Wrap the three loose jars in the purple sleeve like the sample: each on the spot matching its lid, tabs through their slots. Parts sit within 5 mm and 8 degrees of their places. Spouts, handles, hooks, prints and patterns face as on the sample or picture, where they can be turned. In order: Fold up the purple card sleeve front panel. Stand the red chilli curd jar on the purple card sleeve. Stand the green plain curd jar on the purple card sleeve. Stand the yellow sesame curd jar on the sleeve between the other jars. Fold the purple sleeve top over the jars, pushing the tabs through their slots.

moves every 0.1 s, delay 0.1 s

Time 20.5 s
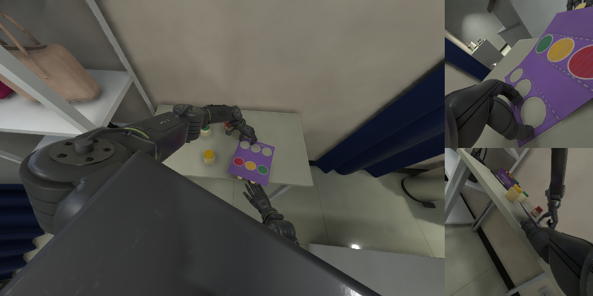C561 R534684283492597523467475591024t546587562i522619583m503629586r485621582l467601574e557621184 L532681360500600500404500528047t513490604i520431606m505431605r492466555l483467550e472594324 E530561

R493450539r500501499l499500500
R498462550l499500500e497513542 L499502499
R503479558l499503497e516512556 Lt500501500
R508493562500500500500e528508563
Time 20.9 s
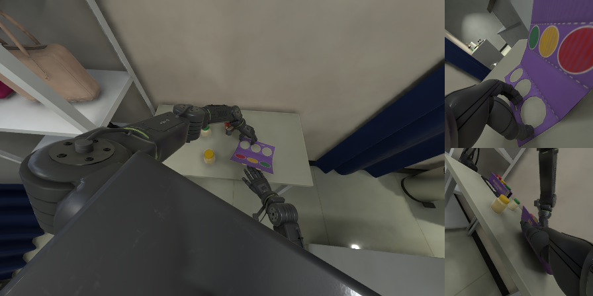C561 R533668296492597523467476591024t546587562i522619583m503629586r485621583l467601575e551624190 L532681360500600500404500528047t513490604i520431606m505431605r492466555l483467550e472594324 E530561

R510501559i500502498e534502563 Li501501499
R511504554i500502497r499501498l500500499e533497559
R511504546i500502498e525495549
R509504534i500502497e514495537
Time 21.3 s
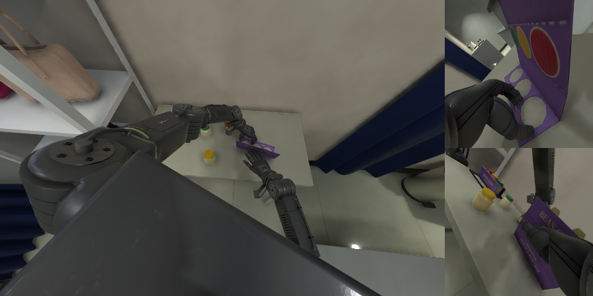C561 R535668315492597523467476591024t546587562i522620582m503629586r486621582l467602574e560625210 L532681360500600500404500528047t513491604i521432605m505431605r492466555l483467550e471594324 E530561

R505509508i500502498r499501499l501500500e506498510 Li499499501
R501515481l500503497e503500484
R500521457i500499501r498500500 Lm500499501
R499523446i500499501
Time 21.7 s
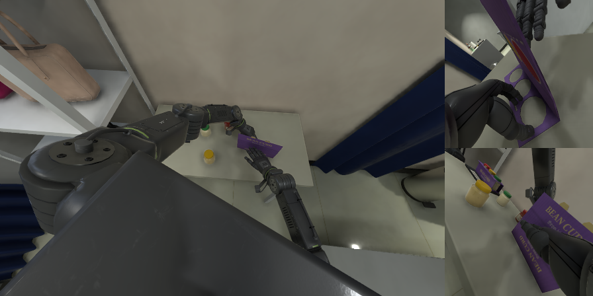C561 R537672317492597523467476591025t546587562i522622580m503629586r486622581l467601574e564624216 L532681360500600500404500528047t513490604i520431605m505431605r492466555l483467550e471594324 E530561

R499525440r498500500l500500499 Lt499501500
R498525439r499500500l500500499 L499501498
R497525439r501500501 L499496498
R497526441 L498490498
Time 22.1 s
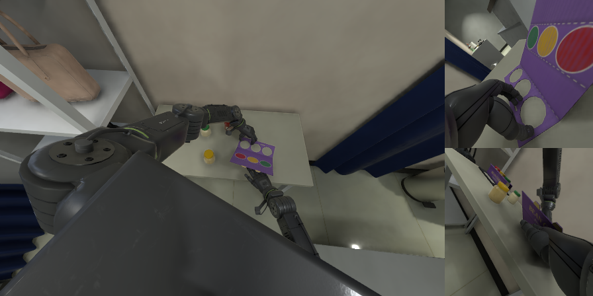C561 R537680298492597523468475591025t546587562i522621581m503629586r484622581l467602572e565624200 L532681360500600500404500528047t513491604i520431606m505431605r492466555l483467550e471594324 E530561

R498529448 L498484496
R499533458r501500500 L498480494e478484514
R499535474r500501498 L496480491t500499500e477482514
R500533487 L495481487
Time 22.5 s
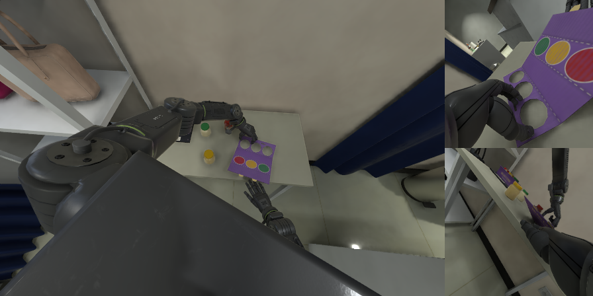C561 R536690282492597523468475591025t546587562i522621581m503629586r485622582l467603571e566621187 L532676359500600500404500528048t512491604i520431606m505430606r492466555l483467550e466591327 E530561

R500524496 L491487477
Rr500501499 L487495467
R500504499 L484506459
L484514458
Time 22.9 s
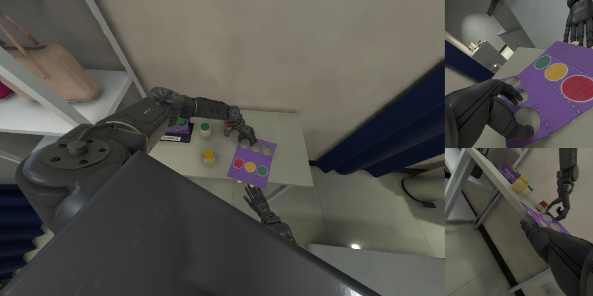C561 R536697280492597523468476591025t546587562i522621581m503629586r485621583l467603571e566621189 L529673352500600500404500528047t512490604i520431606m505430606r492466555l483467550e456586331 E530561

Rr500502498 L489513468r500500501
L494508482
hold
Lm500501499
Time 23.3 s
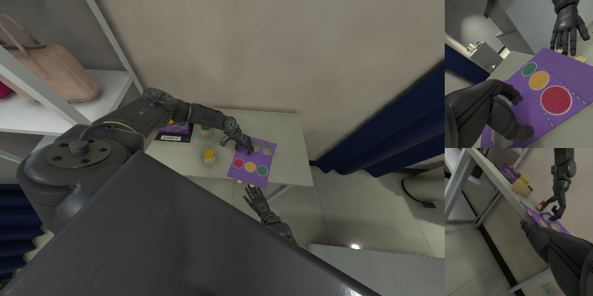C561 R536697280492597523468476591025t546587562i522621581m503629586r485622581l467603571e566621189 L525676343500600500404500528047t512490604i520431606m505430606r492466556l483467550e450586330 E530561

hold
hold
R503500499 L500504500500499500500
R507500499500499500500 L501509500
R510500498 L501513500
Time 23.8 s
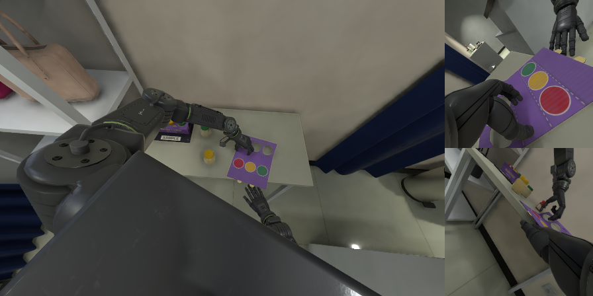C561 R536697280492597523468476591025t546587562i522621581m503629586r485622581l467603571e566621189 L525677342500600500404500528047t512490604i520431606m505431605r492466556l483467550e450587330 E530561

R510497498500498500500 L500513500
R506487500 L500509499
R500473503
R492459509
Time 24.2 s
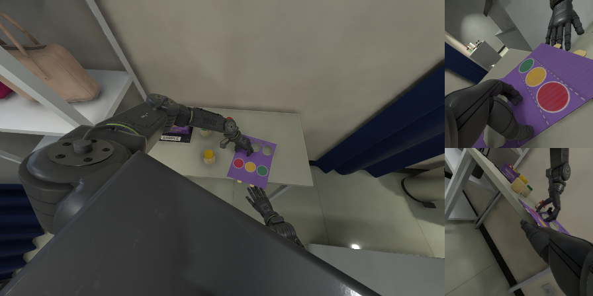C561 R539696280492597523466476591025t546587562i522621581m503629586r485622581l467603571e570620189 L525681343500600500404500527047t512491604i520431605m505431605r492466556l483467550e452590328 E530561

R486450518
R484451532l499501500
R487459545 Lt501500500
R493472552
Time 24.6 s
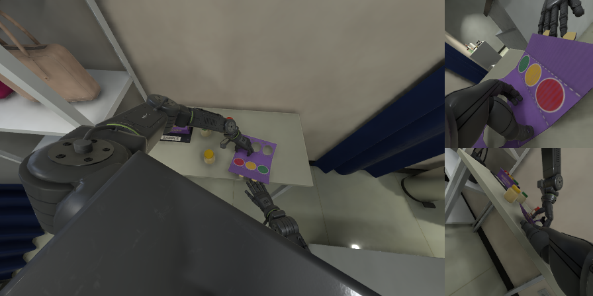C561 R536682285491597522466476591025t546587562i522621581m503629586r485622581l467602572e568620188 L526681343500600500404500527047t512491604i519431605m505431605r492466556l483467550e452590329 E530561

R499484553r499500500l500499501 Li501500499
R502493547r499500500
R504498537r499500499l500500499 Li501500500
R504505511 Lt501499501m500499501
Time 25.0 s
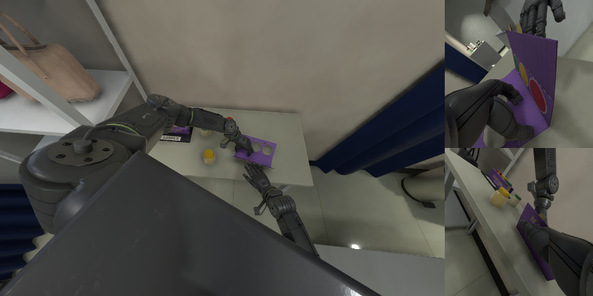C561 R535675302492597523466476591025t546587562i522621581m503629586r486621583l466602573e566624201 L526681343500600500404500527047t513491604i520431605m505431605r492466556l483467550e452590328 E530561

R505511485 L499502499500499500500i500500501
R507518462r498502497
R508521451 L499502498
R508523447l500499501 L499497497i499500500e499495503
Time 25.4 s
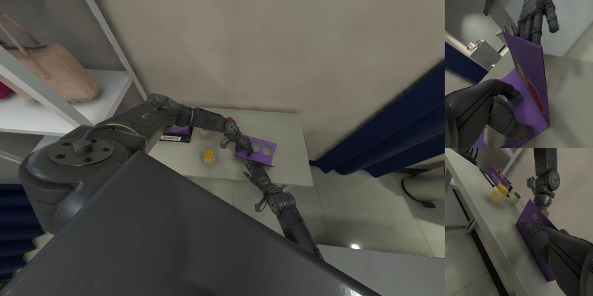C561 R536678301492597523466476591025t546587562i522621581m503629586r486619585l467603572e567624201 L526681343500600500404500527047t513490605i520431606m505431605r492466556l483467550e452590329 E530561

R507524448r500503497l500501500 L498492496t501500500e496490506
R506528456 L497489493
R505531466r500503497 L495487489
R504533479r500502497 L494488484t499500500
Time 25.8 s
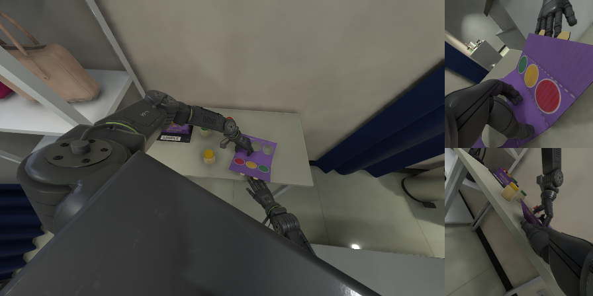C561 R538686285492597523466476591025t546587562i522621581m503629586r485622583l466604571e570620188 L525679342500600500404500526047t513490605i520431606m505431606r492466556l483467550e451587330 E530561

R503531489l500501499 L492491480
R502522496 L492496475
Rr500501499 L491500474
L493501479
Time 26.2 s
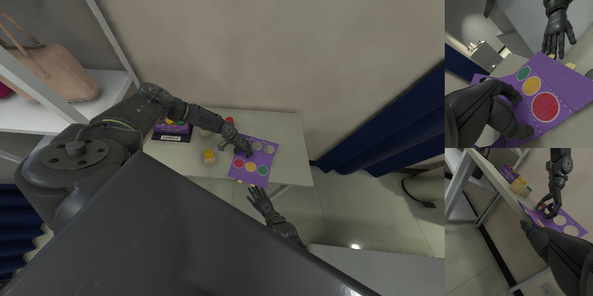C561 R540696280491597523466476591025t546587562i522621581m503629586r485621583l467604571e571620189 L523676336500600500404500526047t512490605i520431606m505431606r492466556l483467550e448583332 E530561

hold
Rr500501498
hold
hold
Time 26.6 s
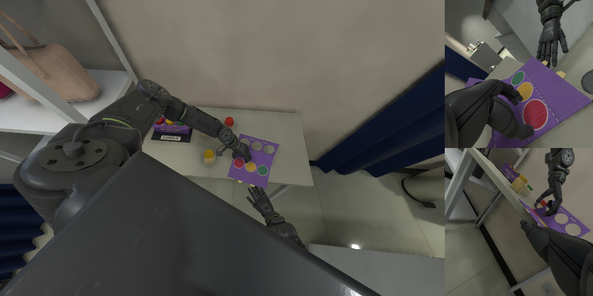C561 R540697280492597523466476591025t546587562i522621581m503629586r485622582l466604570e571620190 L521676331500600500404500526047t512490605i520431606m505431606r492466556l483467550e447581333 E530561

R503500499r500501499 L500505499
R506500499 L501510499500499500500
R509500498500499500500 L501513499
R509498498r500502498 L500513499
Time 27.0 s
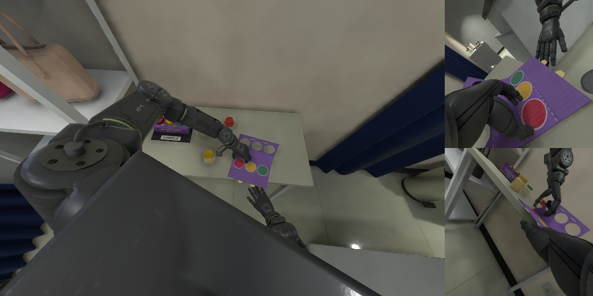C561 R541697280492597523466476591025t546587562i522621581m503629586r485622583l466605570e572620190 L522678331500600500404500526047t512490605i520431606m505431606r492466556l483467550e447583332 E530561

R507494499 L500509499
R504490499
R501485500
R499482501l500499501 Lt500500499
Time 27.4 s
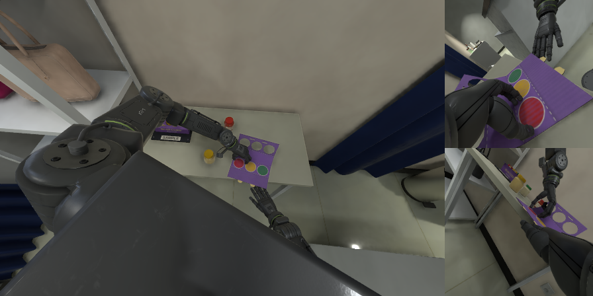C561 R543696280491597523465476590025t546587562i522621581m503629586r485622581l467604570e575618190 L522680332500600500403500526047t512491605i520431606m505431605r492466556l483467550e448585331 E530561

R497479503
R494477507l499500499
R489477512 Li501500500
R485477517r500500499l500502498
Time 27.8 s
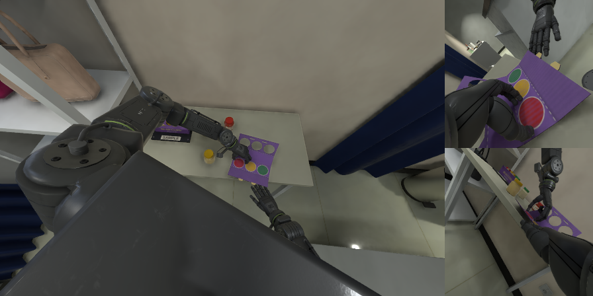C561 R543690281491597522465476591025t546587562i522621581m503629586r485622582l467601574e575618188 L522680332500600500403500525047t512491604i519431605m505431605r492466556l483467550e447586331 E530561

R483479522l500503497 L499504499497500502500t500499500
R483481525r500500499 L499504500494500503500
R483485528l500502497 L499504501490500504500
R485489529l500502497 L499503501489500505500
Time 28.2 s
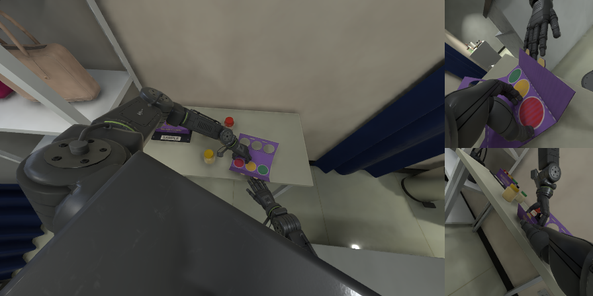C561 R538683287491597522465476591025t546587562i522621581m503629586r485620585l466602573e570620190 L522680332500600497403500525048t513491604i520431605m505431605r492466556l483467550e447586330 E530561

R491493526l500503496 L499503501488501505500t500498501
R498496523l500502498 L499503500489501505500i501499500
R503499520r499504494e499503518 L499504499492500503500
R505501518r498504494l500499502e500502517 Li499500500
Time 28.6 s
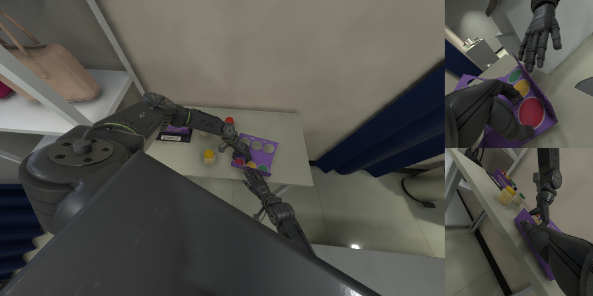C561 R534680295491597523465476591025t546587562i522621581m503629586r486618587l466604570e567623197 L522680332495599484403499525047t513491605i520431605m505431605r492466556l483467550e450589329 E530561

R505502514r498505493 L499504498498500501500i499500500
R504502510r498505493
R501500502r497504492l500500499 L498504497501501501500t500498500
R498498493r497504493 L498504497504500500500i500501500
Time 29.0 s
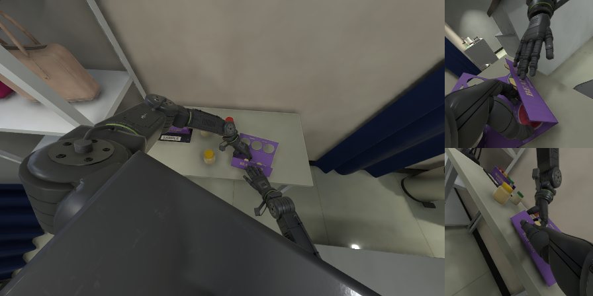C561 R536681300491597523465476590025t546587562i522621581m503629586r487620585l466604571e567624201 L522680332494598481403499525048t513491605i520431605m505431605r492466556l483467550e451590329 E530561

R495497484r497504493l500500499 L498504496508500498500t500494499i500503500m500502500r500500499l500500499e496495503
R493498477r497502494l500500501 L497504496511500497500t501490499i500505500m500505500r500500497l500500498
R491502474r498502495 L497504496513500496500t500492499m500504500
R491505472r498501497 L497501496513500496500t500497500i500501500m500502501l500500498
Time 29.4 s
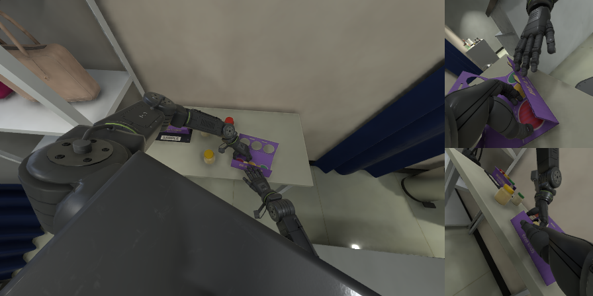C561 R535680297491597523465476590025t546587562i522621581m503629586r485624577l466604570e566623197 L522680332496599488403500525041t513487604i520433605m505432604r492466555l482467549e449588329 E530561

R494504466r499500500l500499500 L498487496510501497500t500502500i500499500m500499501r500500498l500500498
R500498461r500500502 L499469497t500503500i500498500r500500498e498463517
R510485458r501498505 L500448497t500505500r500500502l500500501e496447521
R520473460r502498505l500499500 L497435498500498500500t500506500i500497500m500497500r500499503l500500502e490442519
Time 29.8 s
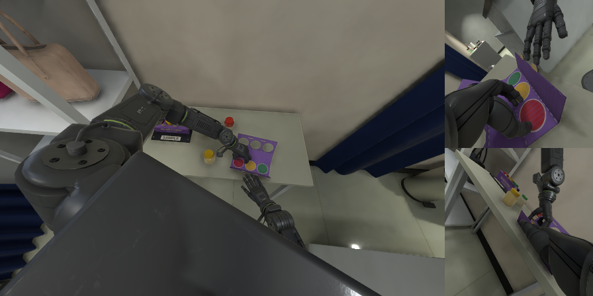C561 R533681286491597523465476590025t546587562i522621581m503629586r483624575l467602573e565621188 L522677331500600500403500526038t513485604i520434605m505434605r492467552l482467547e447582332 E530561

R527465468l500499501 L490436503500489501500e475450511
R528463477r501498503l500502497 L484444511499480501500r500500502e459468500
R525467485 L478462518499471500500l500500501e450491490
R520473490 L474478524500465500500e449508483
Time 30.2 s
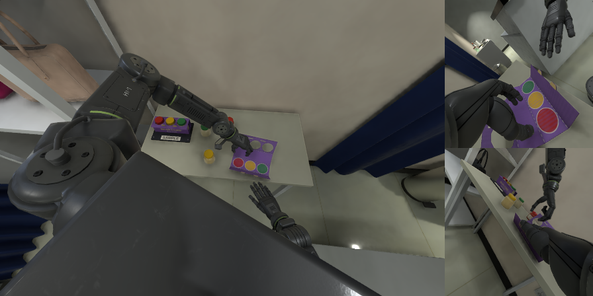C561 R540671276491597523465476590025t546587562i522621581m503629586r485622580l467600576e572614177 L519658333500600500401500517046t513490604i520431605m505431605r492466555l482467549e441566337 E530561

R513483494r500500501 L471491528500462500500
L471496530501461500500
L471499530501461500500
L471500529501461500500
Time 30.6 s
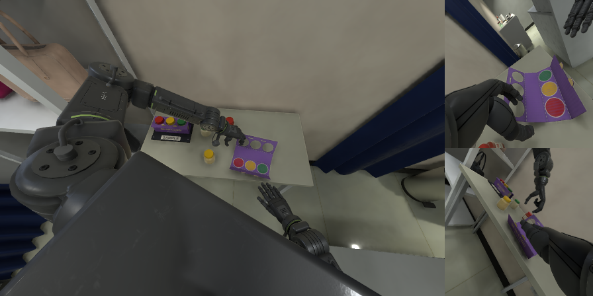C561 R545664273491597523465476590025t546587562i522621581m503629586r485622581l467602574e579610173 L511652341500600499403499478047t513491604i520431605m505431605r492467556l482467550e426569331 E530561

Rl500499501 L470500529501462500500
Rl499502498 L471500528501462499500
L471501528501462500500
L471501528501462500500
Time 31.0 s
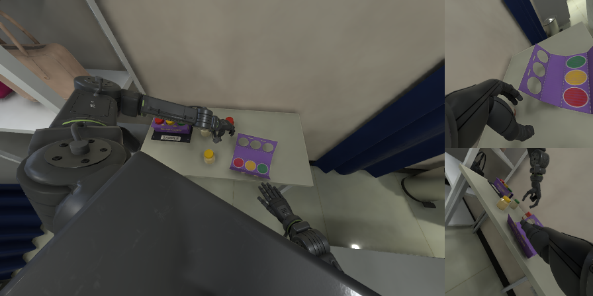C561 R546664273491597523465476590025t546587562i522621581m503629586r485622582l467601575e579609174 L502652350500600499421499439047t513491604i520431605m505431605r492467556l482467550e418573325 E530561

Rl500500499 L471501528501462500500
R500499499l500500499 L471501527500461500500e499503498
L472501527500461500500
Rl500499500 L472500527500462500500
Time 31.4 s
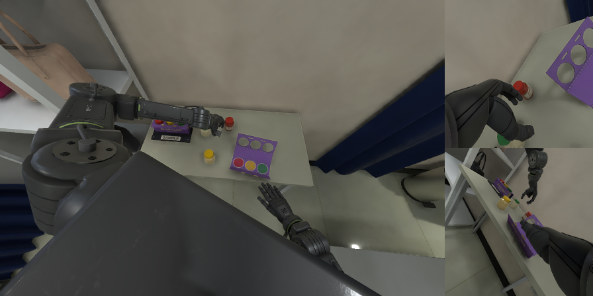C561 R546664273491597523465476590025t546587562i522621581m503629586r485622582l467602574e579609174 L492653360500600500454500411047t513491604i520431605m505431605r492467556l482467550e415575323 E530561

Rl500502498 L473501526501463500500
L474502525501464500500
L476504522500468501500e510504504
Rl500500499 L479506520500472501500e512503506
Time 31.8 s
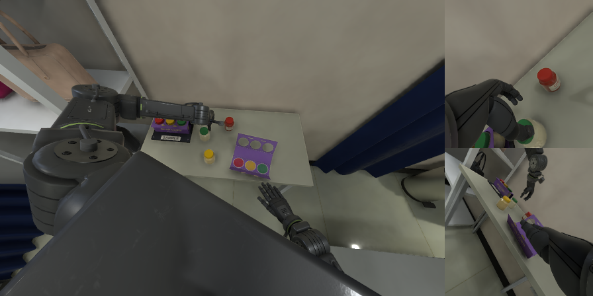C561 R546664273491597523465476590025t546587562i522621581m503629586r485622582l467602573e579609173 L483653369501600500494500400047t513491604i520431605m505431605r492467556l482467550e417577323 E530561

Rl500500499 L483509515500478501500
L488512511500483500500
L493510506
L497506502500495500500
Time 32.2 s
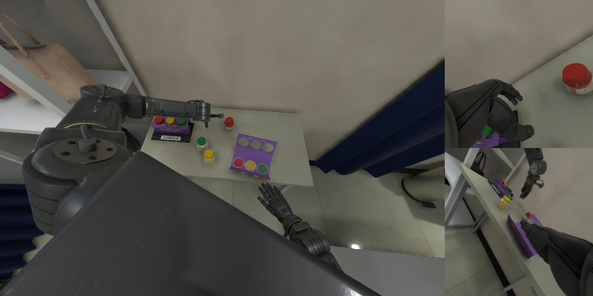C561 R546664273491597523465476590025t546587562i522621581m503629586r485622582l467602572e579609173 L477656375500600500522500402047t513491604i520431605m505431605r492467556l482467550e420578324 E530561

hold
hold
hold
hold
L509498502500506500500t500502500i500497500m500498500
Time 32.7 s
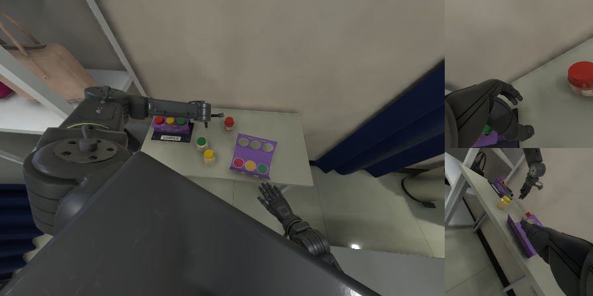C561 R546664273491597523465476590025t546587562i522621581m503629586r485622582l467603571e579609173 L476658376500600500526500404047t513491604i520431605m505431605r492467556l482467550e421579325 E530561

L519496505500513500500t500506500i500493500m500494500
L531495509501521500500i500494500
L539494511501527500500
L543493512501530500500
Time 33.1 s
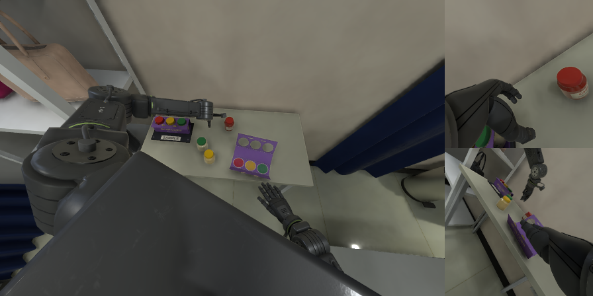C561 R546664273491597523465476590025t546587562i522621581m503629586r485622582l467603571e579609173 L483657378500600500512500401057t513495604i520425605m505426605r492467556l482467550e423579326 E530561

L544493513500532500500
L543493512500531500500
L541494511500529500500e523495511
L536496510501525499500
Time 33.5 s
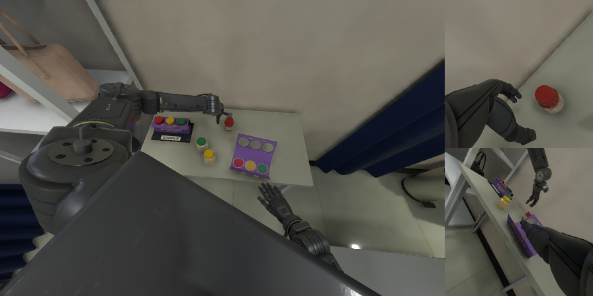C561 R546664273491597523465476590025t546587562i522621581m503629586r485622582l467603571e579609173 L497655382499600500477499403059t513496604i520425605m505425605r492467556l482467550e429579328 E530561

L532499509501522499500
L525505507500517499500
L517509504500512500500
L509508502500507500500
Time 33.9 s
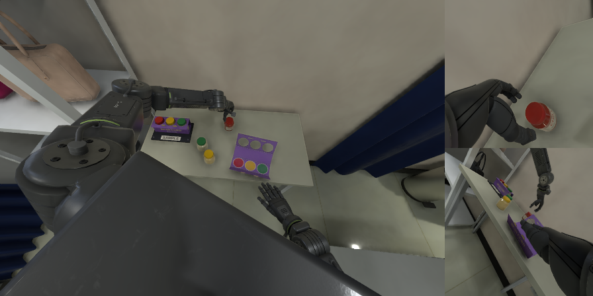C561 R545664273491597523465476590025t546587562i522621581m503629586r485622582l467603571e579609173 L507656385500600500454500411059t513496604i520425605m505425605r492467556l482467550e436579331 E530561

L504505500
hold
hold
hold
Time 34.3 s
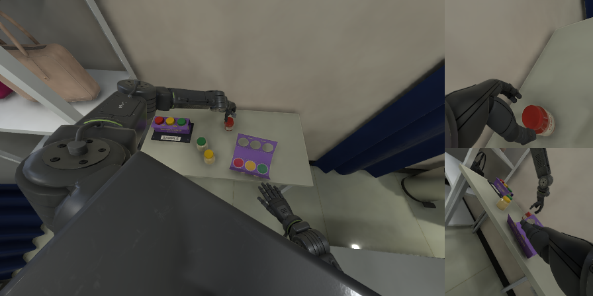C561 R545664273491597523465476590025t546587562i522621581m503629586r485622582l467603571e579609173 L508658386500600500450500413059t513496604i520425605m505425605r492467556l482467550e439579332 E530561

L500509499
L500519499
L500525499
L500523499
L499515499
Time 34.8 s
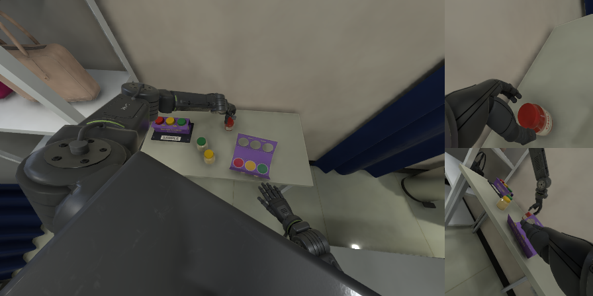C561 R546664273491597523465476590025t546587562i522621581m503629586r485622582l467603571e579609173 L509663386500600500450500413059t513496604i520425605m505425605r492467556l482467550e441582331 E530561

L500507499
L499502499
hold
hold
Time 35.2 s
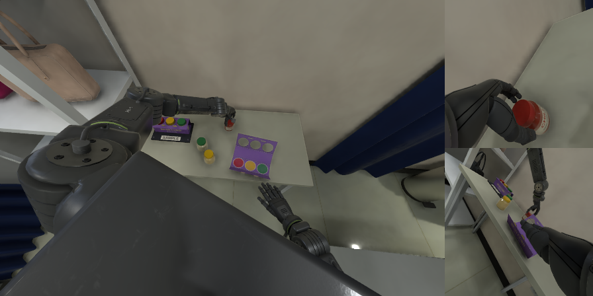C561 R545664273491597523465476590025t546587562i522621581m503629586r485622582l467603571e579609173 L508667386500600500451500413059t513496604i520425605m505425605r492467556l482467550e442584330 E530561

L500487499
L500475498
L500467496500495499500e487484505
L501468494501490499500
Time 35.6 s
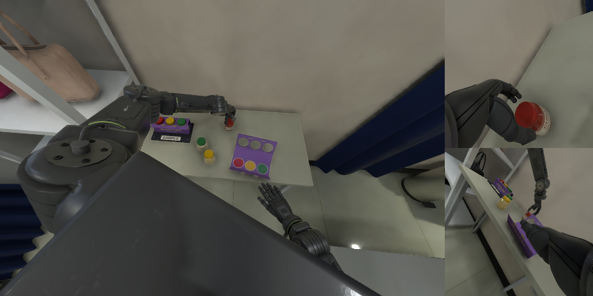C561 R545664273491597523465476590025t546587562i522621581m503629586r485622582l467603571e579609173 L508663385500600500451500413059t513496604i520425605m505425605r492467556l482467550e441583331 E530561

L502480492501486499500
L503493491500484500500
L502502491500484500500
L502505492500486500500
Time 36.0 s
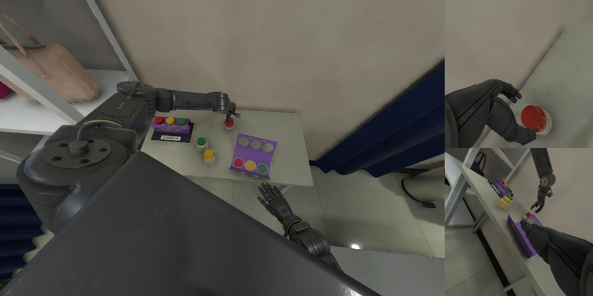C561 R546664273491597523465476590025t546587562i522621581m503629586r485622582l467603571e579609173 L509656383500600500464501407059t513496604i520425605m505425605r492467556l482467550e438580331 E530561

L501503494500491500500
L500501497500495500500
hold
hold
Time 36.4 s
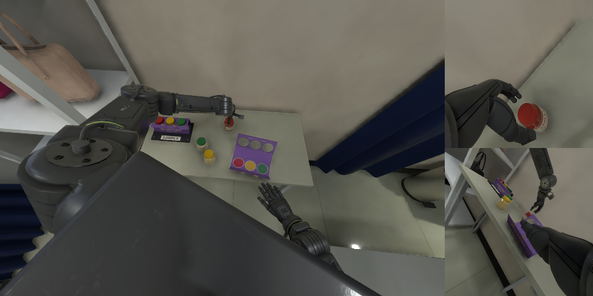C561 R545664273491597523465476590025t546587562i522621581m503629586r485622582l467603571e579609173 L510658382500600500474500403059t513496604i520425605m505425605r492467556l482467550e440583331 E530561

L500500499
hold
L499500503
L497500510
L496500513
hold
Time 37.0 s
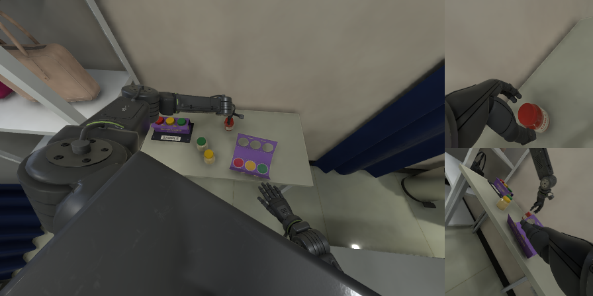C561 R545664273491597523465476590025t546587562i522621581m503629586r485622582l467603571e579609173 L509658383500600500475500403059t513496604i520425605m505425605r492467556l482467550e440583331 E530561

L498499504
hold
hold
hold
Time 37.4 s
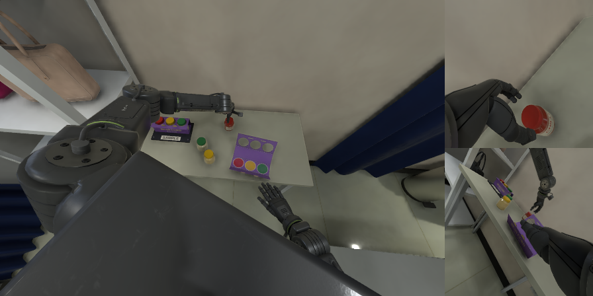C561 R545664273491597523465476590025t546587562i522621581m503629586r485622582l467603571e579609173 L508658385500600500475500403059t513496604i520425605m505425605r492467556l482467550e441583331 E530561

L500509500
L500519500
L500524499
L499522499
